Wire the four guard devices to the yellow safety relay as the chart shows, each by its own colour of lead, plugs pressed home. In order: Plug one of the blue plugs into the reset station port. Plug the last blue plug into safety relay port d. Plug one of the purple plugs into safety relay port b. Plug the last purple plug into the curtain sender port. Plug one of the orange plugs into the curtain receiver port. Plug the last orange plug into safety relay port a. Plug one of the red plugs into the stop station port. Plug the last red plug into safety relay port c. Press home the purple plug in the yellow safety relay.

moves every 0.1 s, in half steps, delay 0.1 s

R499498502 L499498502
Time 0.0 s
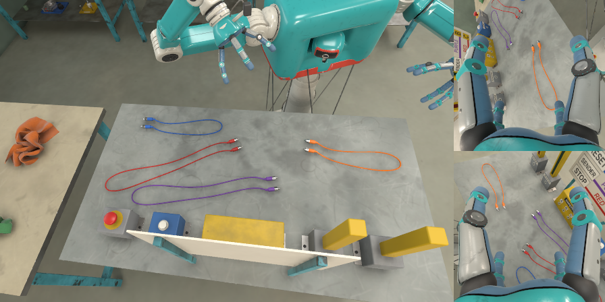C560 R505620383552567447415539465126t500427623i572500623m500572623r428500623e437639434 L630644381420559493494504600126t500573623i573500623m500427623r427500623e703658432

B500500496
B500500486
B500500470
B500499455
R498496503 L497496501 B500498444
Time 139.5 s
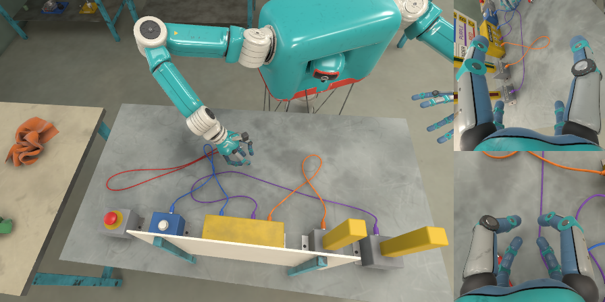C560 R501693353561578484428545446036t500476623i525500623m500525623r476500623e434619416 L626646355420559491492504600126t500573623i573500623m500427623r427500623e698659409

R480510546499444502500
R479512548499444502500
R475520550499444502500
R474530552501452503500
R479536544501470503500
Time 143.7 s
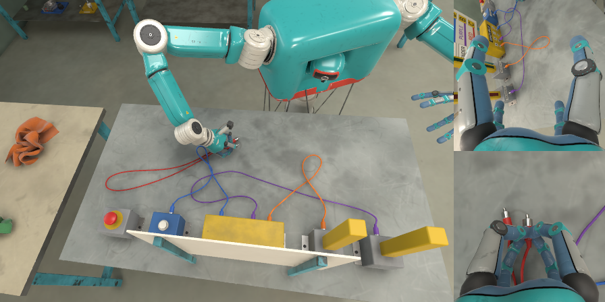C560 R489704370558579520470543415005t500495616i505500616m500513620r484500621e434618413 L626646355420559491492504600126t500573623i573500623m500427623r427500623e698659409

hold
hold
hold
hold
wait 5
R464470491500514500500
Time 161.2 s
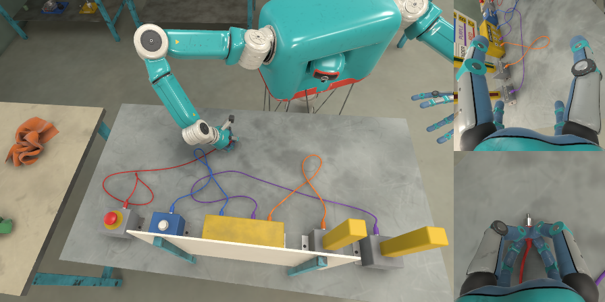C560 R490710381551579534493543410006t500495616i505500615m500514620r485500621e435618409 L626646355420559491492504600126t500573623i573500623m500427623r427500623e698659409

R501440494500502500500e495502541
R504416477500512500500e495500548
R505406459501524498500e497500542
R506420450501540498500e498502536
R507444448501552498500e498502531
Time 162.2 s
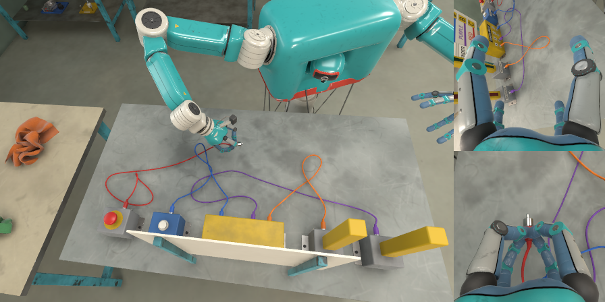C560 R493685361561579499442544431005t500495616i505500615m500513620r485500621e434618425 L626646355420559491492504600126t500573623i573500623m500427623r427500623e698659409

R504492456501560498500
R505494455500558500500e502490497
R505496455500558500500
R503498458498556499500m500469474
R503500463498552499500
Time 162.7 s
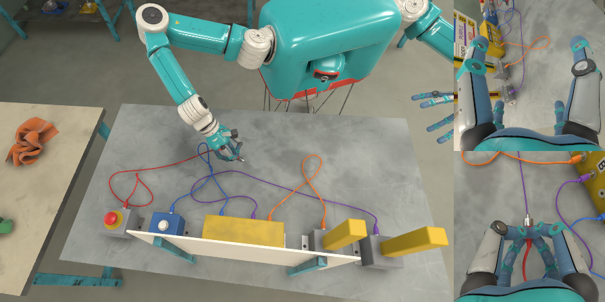C560 R494684348552579467415544471005t500495616i505500615m500513620r485500621e435615425 L626646355420559491492504600126t500573623i573500623m500427623r427500623e698659409

R504502465500546500500e510474467
R498498511500488500500e498506508
R497494526
R498490520 L498496503
hold
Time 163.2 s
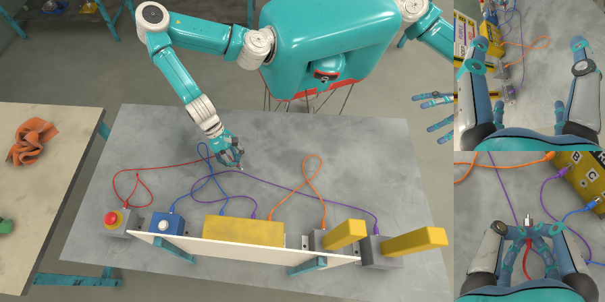C560 R494685344546579459411543484005t500495616i505500615m500513620r485500621e436613423 L626646355420559491492504600126t500573623i573500623m500427623r427500623e698659409

hold
hold
hold
hold
hold
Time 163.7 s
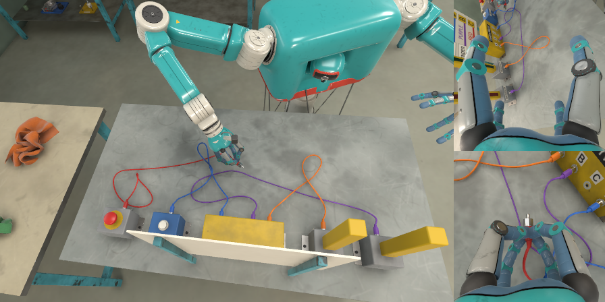C560 R494685345547579459412544482005t500495616i505500615m500513620r485500621e435613424 L626646355420559491492504600126t500573623i573500623m500427623r427500623e698659409

hold
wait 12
R502498489500514500500
R502498476501530498500
R505500468501540498500
R506502466500542500500
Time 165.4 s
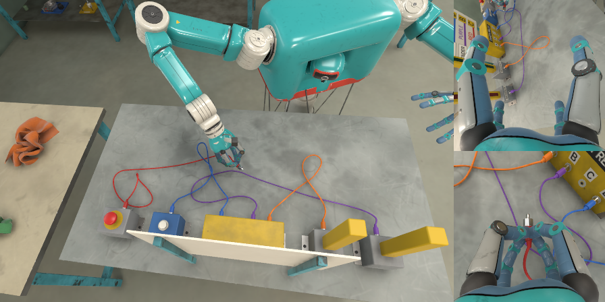C560 R494685341541579454410544495005t500495616i505500615m500513620r485500621e436611419 L626646355420559491492504600126t500573623i573500623m500427623r427500623e698659409

R505506464500546500500
R503510458498552499500
R503512451498556499500
R504516445498558499500
R504524438498560499500
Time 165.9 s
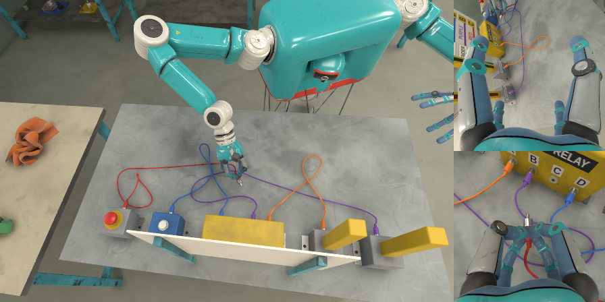C560 R495688331519579442415543531005t500495616i505500615m500513620r484500621e437615407 L626646355420559491492504600126t500573623i573500623m500427623r427500623e698659409

R503540430498556499500e536538387
R503552430498546499500e539538396
R501550445498526499500e533532427
R498542467
R496520486
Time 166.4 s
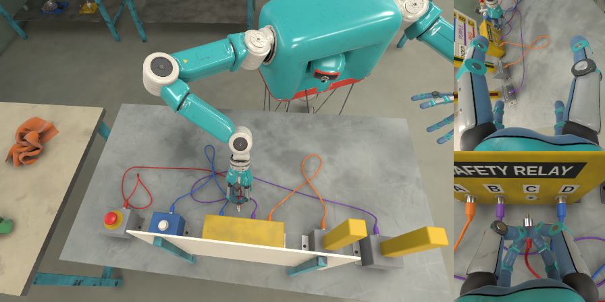C560 R495700313494578438436544562005t500495616i504500615m500513620r485500621e444624381 L626646355420559491492503600126t500573623i573500623m500427623r427500623e698659409

hold
R499496502
hold
hold
hold
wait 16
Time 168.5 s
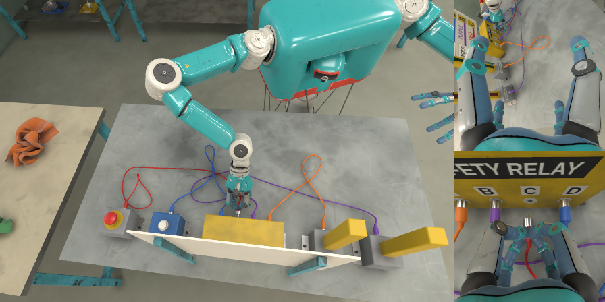C560 R495703311493578438436544563005t500495616i504500615m500513620r485500621e445625379 L626646355420559491492504600126t500573623i573500623m500427623r427500623e698659409

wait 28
R499496497499502502500
R499496495497504501500
R498494492497506501500
R498496492498506499500
R498496492498506499500
R497496494497504501500
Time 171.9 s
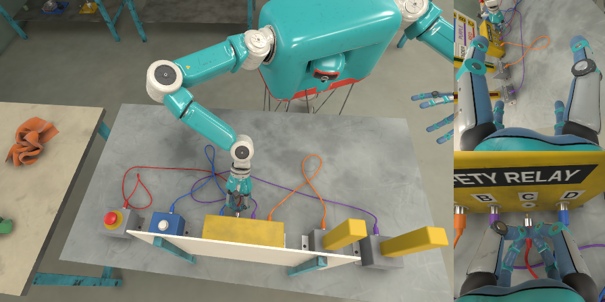C560 R494703309491577437438545564005t500495616i504500615m500513620r485500621e446626378 L626646355420559491492504600126t500573623i573500623m500427623r427500623e698659409

R498494492497504501500
R498494492
R499496490
R499496490
R501496491
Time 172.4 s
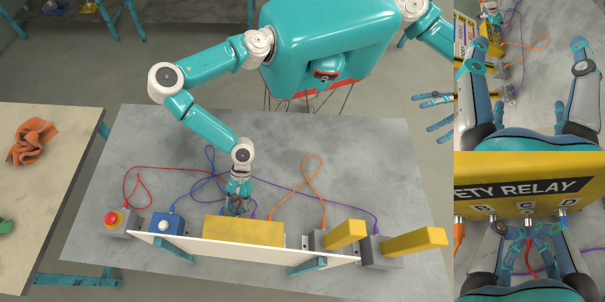C560 R494703307489576436440546566005t500495616i504500615m500513620r485500621e447627377 L626646355420559491492504600126t500573623i573500623m500427623r427500623e698659409

R501494491
R500494488
R499494486
R497494485
R498494483
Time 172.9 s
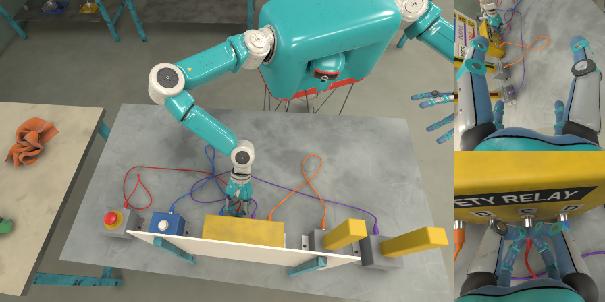C560 R494703305489577437440545566005t500495616i505500615m500513620r485500620e447627376 L626646356420559491492504600126t500573623i573500623m500427623r427500623e698659409

R498494480
R498494480
R498492480
R498494476
R498494471
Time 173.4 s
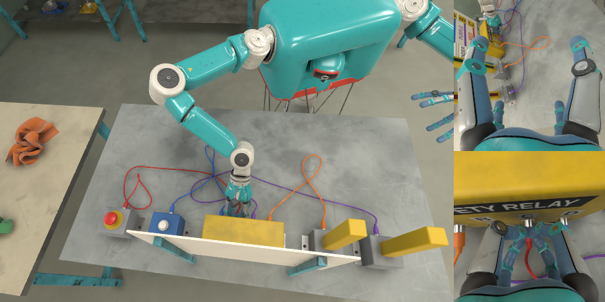C560 R493703304489577438440545566006t500495616i504500615m500514620r485500620e448627375 L626646356420559491492504600126t500573623i573500623m500427623r427500623e698659409

R501500498500500500500r533500474
hold
hold
hold
hold
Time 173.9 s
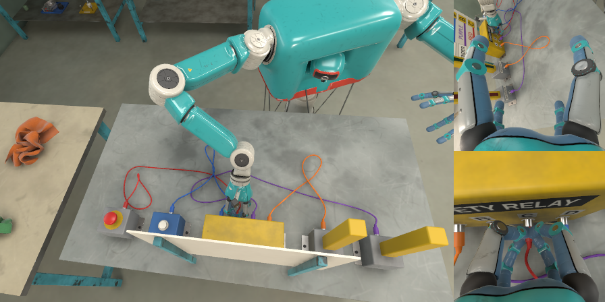C560 R493703304489578438440544567005t500495616i505500615m500513620r485500620e448627375 L626646355420559491492504600126t500573623i573500623m500427623r427500623e698659409

hold
L500498500
hold
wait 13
R499498502
R501498505
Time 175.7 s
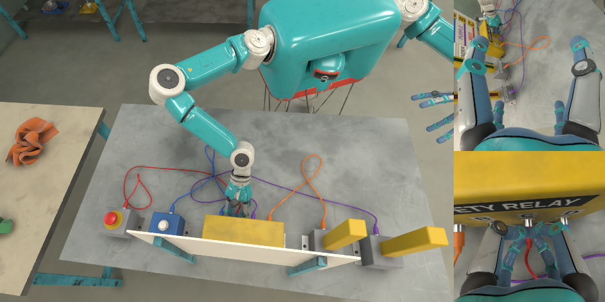C560 R493703304489578438440544566005t500495616i505500615m500513620r485500620e448627375 L626646356420559491492504600126t500573623i573500623m500427623r427500623e698659409

R500500507
hold
hold
hold
hold
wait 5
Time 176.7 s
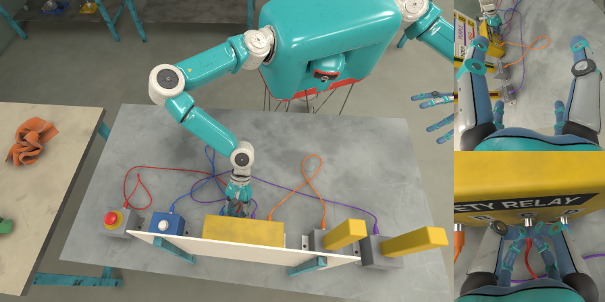C560 R493703304489577437440545566005t500495616i505500615m500513620r485500620e447627376 L626646355420559491492503600126t500573623i573500623m500427623r427500623e698659409

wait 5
R500498507t500511492i482500485m500470476r532500476
R501496510t500503498i492500495m500481488r521500487
R501488514t500490505i508500505m500499499r503500499
R502478520t500483507i518500508m500509503r493500503
R503462527t500483506i519500507m500512503r490500502
R504446530t500490503i513500504r491500502
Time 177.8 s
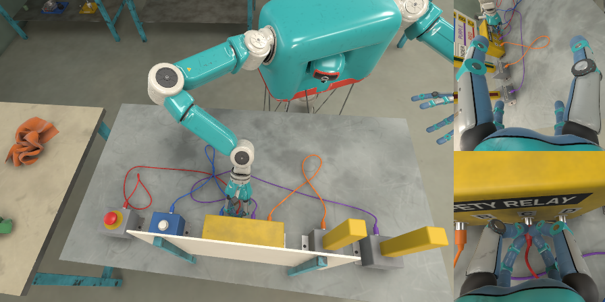C560 R494701306489578438440545566016t500486620i510500619m500516621r484500621e447626377 L626646355420559491492503600126t500573623i573500623m500427623r427500623e698659409

R502440529t500488501i514500502m500513501r487500501
R503436532t500497500i505500500m500504500r496500500
R505432540t500490500i511500500m500509500r491500500
R506426550t500497500i504500500m500502500r498500500
R505424556t500490500i511500500m500510500r490500500
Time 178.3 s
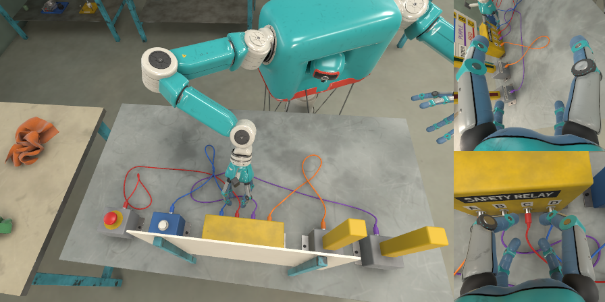C560 R495686314489577438440545566045t500471623i528500623m500529623r471500623e443620385 L626646355420559491492503600126t500573623i573500623m500427623r427500623e698659409

R505426559t500498500i504500500m500503500r497500500
R505434556t500490500i511500500m500510500r489500500
R504446549t500497500i503500500m500503500r497500500
R503466532t500490500i510500500m500511500r489500500
R503480515t500485500i516500500m500516500r484500500
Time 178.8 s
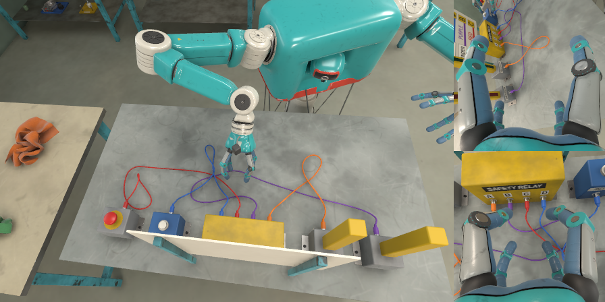C560 R496669328489577438440545566065t500460624i539500623m500539624r461500623e439615396 L626646355420559491492504600126t500573623i573500623m500427623r427500623e698659409

R500488507t500477500i524500500m500524500r476500500
R499488506t500473499i527500499m500527499r473500499
R500488507t500483500i520500499m500520499r480500499
R502490508
Rt500497500
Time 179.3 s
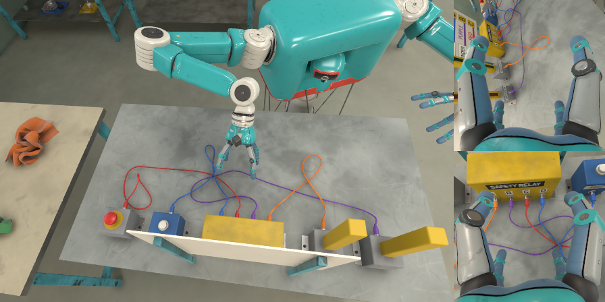C560 R496665331489577438440544566125t500430624i569500623m500569624r431500624e439614398 L626646355420559491492504600126t500573623i573500623m500427623r427500623e698659409

hold
R499496502
hold
R500498500t500505499i494500500m500495500r505500500
R503504495t500505500
R504510489t500510500i489500500m500489500r511500500
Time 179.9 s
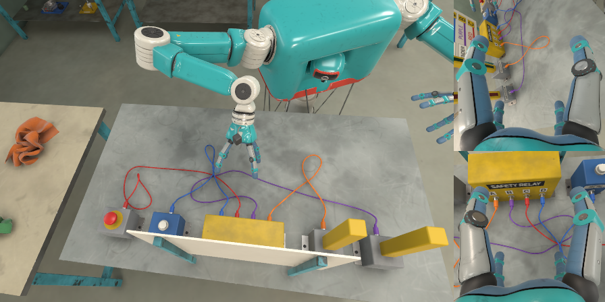C560 R497665331489577438440544566126t500429624i571500623m500571623r428500623e439614398 L626646355420559491492504600126t500573623i573500623m500427623r427500623e698659409

R507518483t500511500i489500500m500489500r511500500
R511522481i488500500m500489500r511500500
R512524479t500507500i488500500m500489500r511500500
R512524479t500505500i488500500m500489500r511500500
R510524478t500505500i488500500m500489500r511500500
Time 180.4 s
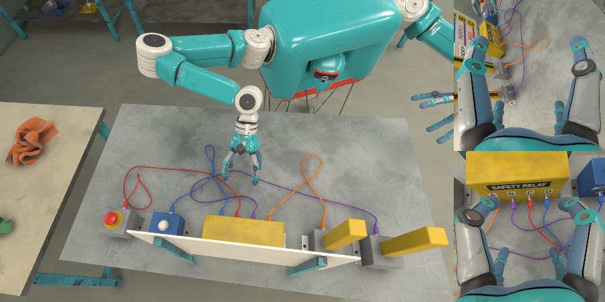C560 R499670327489578438440544566100t500443624i555500623m500556624r444500623e441615392 L626646355420559491492504600126t500573623i573500623m500427623r427500623e698659409

R510522478t500506500i488500500m500489500r511500500
R512522479t500508500i488500500m500489500r511500500
R512524479t500509500i488500500m500488500r512500500
R512524479t500509500i488500500m500488500r512500500
R510522478t500508500i488500500m500488500r512500500
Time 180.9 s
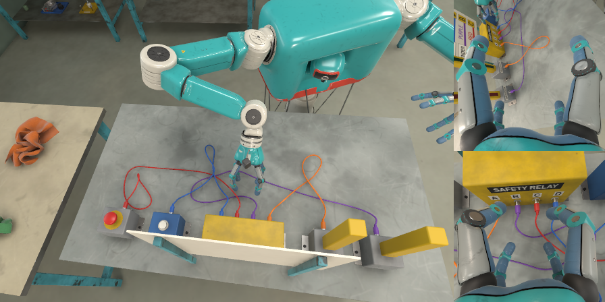C560 R502678321489578438440544566073t500453624i537500623m500540624r460500623e444619384 L626646355420559491492504600126t500573623i573500623m500427623r427500623e698659409

R510524478t500511500i495500500m500489500r512500500
R511524481t500512500i495500500m500494500r506500500
R509524480t500513500i496500500m500495500r505500500
R509522480t500503499i494500499m500494498r506500498
R509524480t500511496i481500493m500481493r518500493
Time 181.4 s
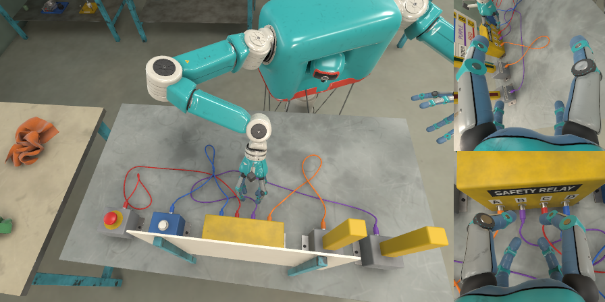C560 R505685315489578438440544566044t500469624i527500623m500527624r473500624e448623377 L626646355420559491492504600126t500573623i573500623m500427623r427500623e698659409

R508526479497500501500t500503499i498500499m500497499r503500499
R505526480t500510497i490500496m500490496r510500496
R504522481t500498502i508500503m500508503r492500503
R501516487t500499502i507500503m500508503r492500503
R500510493t500497502m500509503r491500503
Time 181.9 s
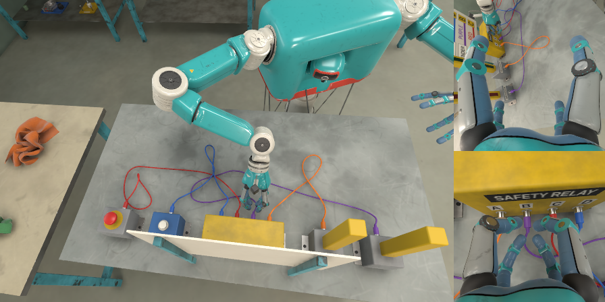C560 R507693309488577437440545566024t500478621i516500620m500516620r484500620e451627371 L626646355420559491492504600126t500573623i573500623m500427623r427500623e698659409

R499502497
Ri502500500
hold
hold
R500512493501500498500
R497528485t500501500i499500500m500499500r501500500
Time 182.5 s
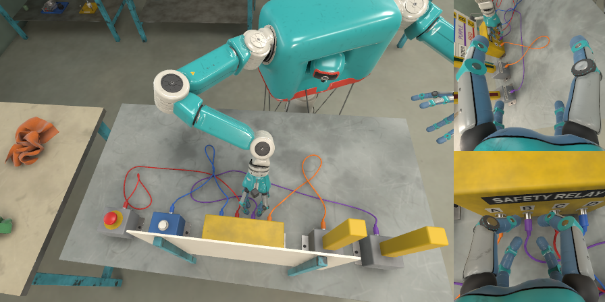C560 R507695307489577437440545566036t500475623i524500623m500524623r475500623e451628371 L626646355420559491492504600126t500573623i573500623m500427623r427500623e698659409

R497532482t500505498i494500498m500494498r506500498
R497524485t500503500i497500500m500497500r503500500
R498516492t500505498i492500497m500492497r508500497
R498510496t500514494i480500490m500479490r521500490
Rt500503499i496500499m500496499r504500499
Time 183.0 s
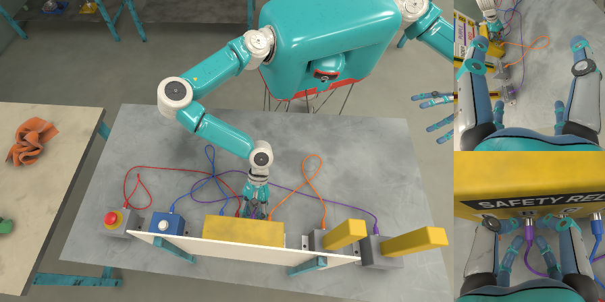C560 R507702304489577438440545566028t500479622i520500622m500520622r480500622e453632368 L626646355420559491492504600126t500573623i573500623m500427623r427500623e698659409

R500498500t500509496i488500494m500486493r514500493
Rt500507496i490500494m500482490r518500490
Rt500516490i479500485m500472480r528500480
Rt500515490i480500484m500469476r532500476
Ri483500486m500469475r532500475
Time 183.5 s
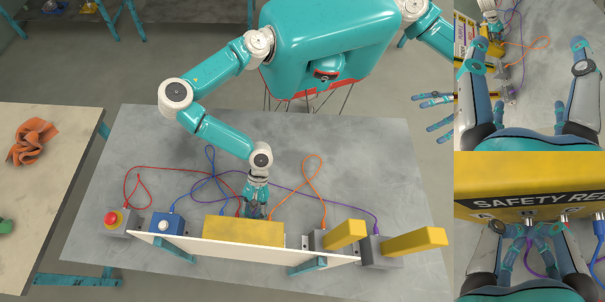C560 R507703303489577438440545566009t500492616i503500614m500514620r485500620e453633368 L626646355420559491492504600126t500573623i573500623m500427623r427500623e698659409

Rt500512491
hold
hold
hold
hold
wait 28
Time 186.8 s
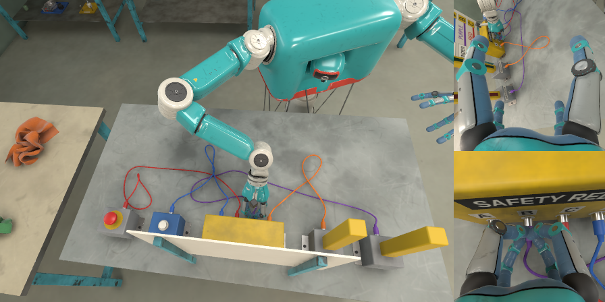C560 R506703303489577438440545566008t500493616i503500614m500514620r485500620e453633368 L626646355420559491492504600126t500573623i573500623m500427623r427500623e698659409

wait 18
R499496497
R500496493
R500496488499498502500
R498494483
R499494481i484500487
R498494480
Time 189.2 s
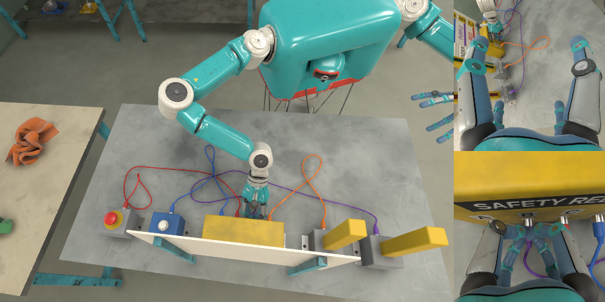C560 R506703303489578438439544566008t500493616i503500613m500514620r485500620e454633368 L626646356420559491492504600126t500573623i573500623m500427623r427500623e698659409

R498494476 L499498497
R497496473i484500488
R499500497500500500500
R501498498498500499500
hold
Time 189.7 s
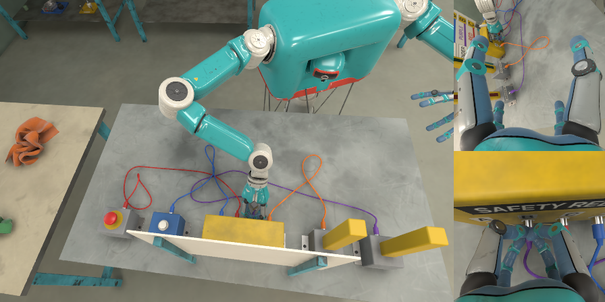C560 R506703302489578439439543566008t500493616i502500613m500514620r485500620e454633368 L626646356420559491492504600126t500573623i573500623m500427623r427500623e698659409

hold
hold
L500498500
hold
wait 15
R502496501497500501500
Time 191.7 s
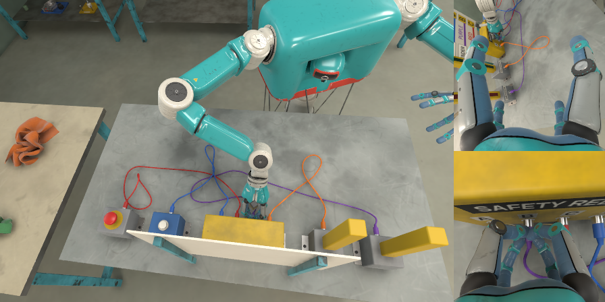C560 R506703303489578438439544566008t500493616i502500613m500514620r485500620e453633368 L626646355420559491492504600126t500573623i573500623m500427623r427500623e698659409

R501496505
R501496505i484500487
hold
hold
hold
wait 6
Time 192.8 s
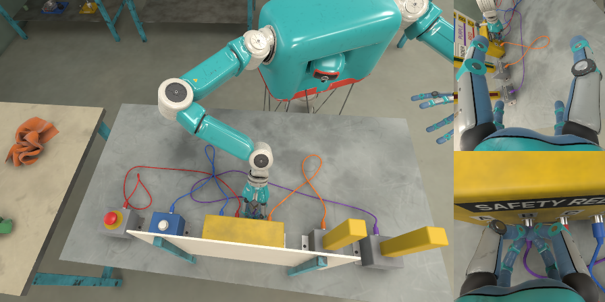C560 R506703303489577437439545566008t500493616i502500613m500514620r485500620e453633368 L626646355420559491492503600126t500573623i573500623m500427623r427500623e698659409

hold
hold
hold
hold
hold
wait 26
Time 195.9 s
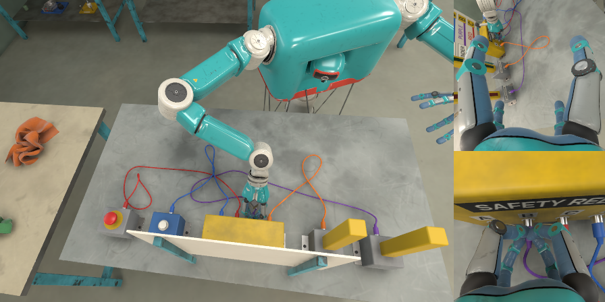C560 R506703303489577437439545566008t500493616i502500613m500514620r485500620e453633368 L626646355420559491492503600126t500573623i573500623m500427623r427500623e698659409

R500496507t500511492i486500489m500471477r530500477
R502494508t500502499i497500499m500483489r519500489
R502488513t500490505i513500507m500500501r502500500
R502476520t500484507i521500510m500510503r492500503
R503460527t500485505i521500508m500512503r490500503
R502446529t500491502i513500504
R502440529t500489501i514500502m500513501r487500501
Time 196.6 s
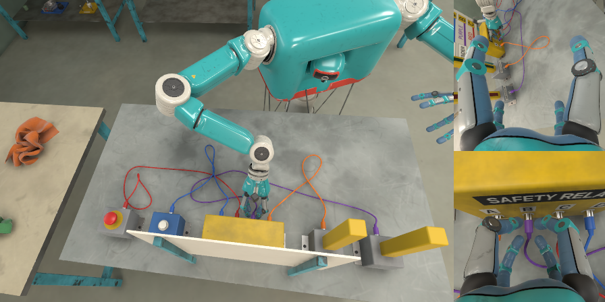C560 R507697307489577437439545566032t500477623i521500622m500522623r478500623e452631370 L626646355420559491492504600126t500573623i573500623m500427623r427500623e698659409

R503436532t500496500i505500500m500504500r496500500
R505430540t500490500i511500500m500509499r490500499
R506426550t500497500i504500500m500502500r498500500
R505426556t500490500i511500500m500510500r490500500
R505428559t500497500i504500500m500504500r496500500
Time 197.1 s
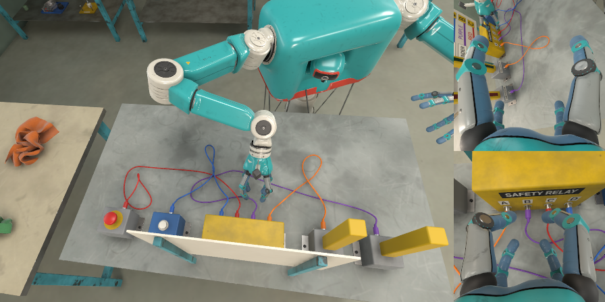C560 R508679317489577437439545566052t500467623i532500623m500532623r468500623e448623376 L626646355420559491492503600126t500573623i573500623m500427623r427500623e698659409

R506434557t500489500i511500500m500511500r489500500
R506444550t500497500i503500500m500503500r497500500
R504458537t500490500i511500500m500510500r490500500
R501470526t500485500i516500500m500516500r484500500
Rt500477500i524500500m500524500r476500500
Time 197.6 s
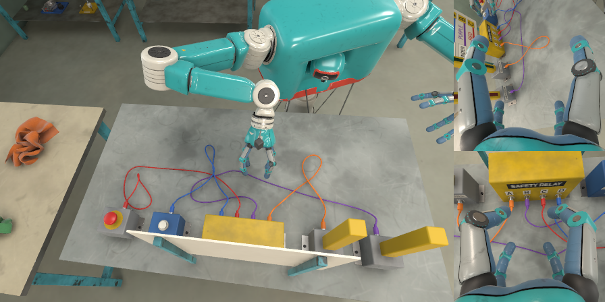C560 R510665329489577437439545566073t500456623i543500624m500543623r457500624e446617382 L626646355420559491492504600126t500573623i573500623m500427623r427500623e698659409

R500494504t500476500i527500499m500527499r473500499
Rt500485500i519500499m500519499
Rt500493500
Rt500495500
Rt500497499r499500500
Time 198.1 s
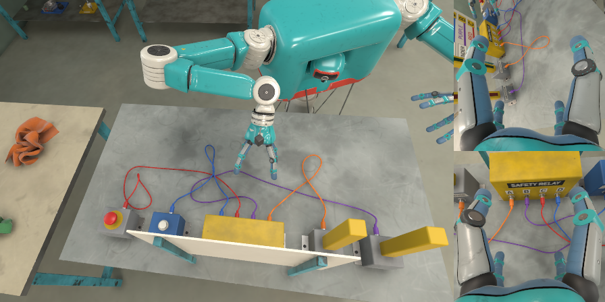C560 R510665330489577437439544566126t500429624i573500623m500572623r428500623e446616383 L626646355420559491492504600126t500573623i573500623m500427623r427500623e698659409

hold
hold
hold
hold
hold
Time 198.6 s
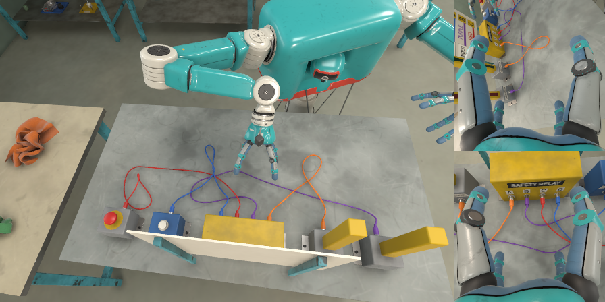C560 R510665330489577437439544566126t500427623i573500623m500573623r427500623e446616383 L626646355420559491492504600126t500573623i573500623m500427623r427500623e698659409

hold
hold
hold
hold
hold
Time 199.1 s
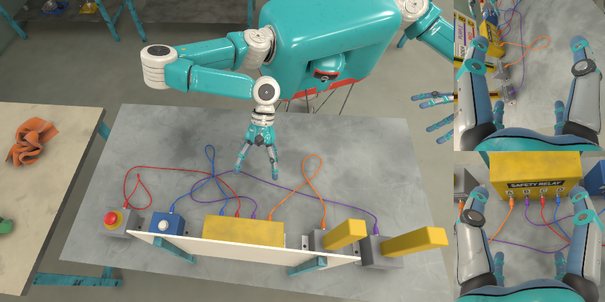C560 R510665330489577437439544566126t500427623i573500623m500573623r427500623e446616383 L626646355420559491492504600126t500573623i573500623m500427623r427500623e698659409

done
